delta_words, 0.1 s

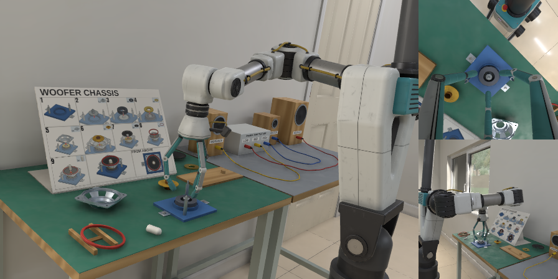R -11 379 988, 0 100 0, -53 0 -85, 61, tips 0 -37 199, 32 18 199, -32 18 199. Base. Camera 435, 3 23 97, 99 -12 0

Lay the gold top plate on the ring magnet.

R up 16 away 32 tipaway 0 open 8t500496501i503502501m497503501 B500500500
